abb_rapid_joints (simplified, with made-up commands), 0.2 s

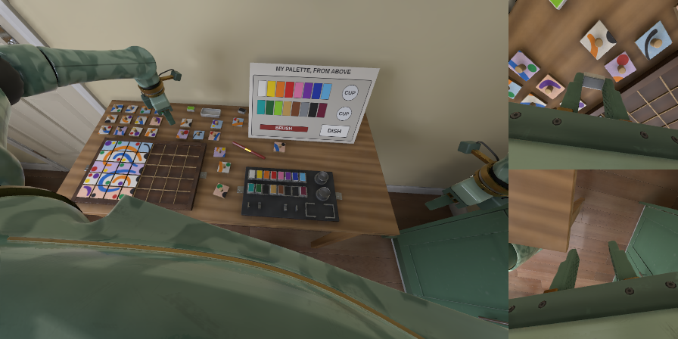R joints 74 71 -88 104 104 -88 21, 421 -397 107, 0 -1 -100, 64 -77 1, 44. L joints 82 61 -104 74 111 -74 -7, 485 471 61, 1 1 -100, -66 -75 -1, 29. Torso joints 366. Base. Camera 117 20 583, 44 15 -88, 31 -95 0
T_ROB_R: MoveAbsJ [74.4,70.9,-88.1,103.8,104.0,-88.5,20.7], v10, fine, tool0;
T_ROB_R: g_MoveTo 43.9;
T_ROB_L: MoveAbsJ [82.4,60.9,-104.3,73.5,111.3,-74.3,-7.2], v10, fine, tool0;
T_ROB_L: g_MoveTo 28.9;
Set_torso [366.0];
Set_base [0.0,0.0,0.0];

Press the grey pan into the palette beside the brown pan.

T_ROB_R: MoveAbsJ [74.3,70.9,-88.1,103.8,104.0,-88.5,20.7], v10, fine, tool0;
T_ROB_L: MoveAbsJ [84.1,61.0,-105.1,86.0,107.0,-76.3,2.8], v300, fine, tool0;
T_ROB_L: g_MoveTo 0.0;
Set_base [0.0,0.2,0.0];
